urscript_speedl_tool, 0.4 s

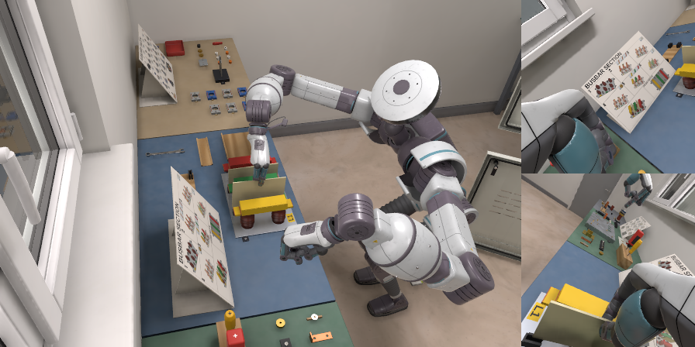R 15 1096 1202, -6 99 -9, -1 -9 -100, 0, tips 22 49 152, 26 66 154, 9 56 79. L 119 957 734, 0 100 0, 98 0 -22, 0, tips 30 -55 100, 26 -59 154, 8 -55 93. Base. Camera 1262, 1 66 75, 100 -2 0

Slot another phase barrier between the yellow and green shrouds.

speedl(in_tool([0.003, -0.009, 0.022, -0.03, -0.02, 0.01]), a=5) # right
rq_move(254) # right
set_thumb([0.003, 0.000, 0.000]) # right
set_index([0.000, 0.000, 0.000]) # right
set_middle([0.000, 0.000, 0.000]) # right
speedl(in_tool([0.000, 0.000, 0.000, 0.00, 0.00, 0.00]), a=5) # left
rq_move(255) # left
set_thumb([0.000, 0.000, 0.000]) # left
set_index([0.000, 0.000, 0.000]) # left
set_middle([0.000, 0.000, 0.000]) # left
set_base([0.000, 0.000, 0.000])
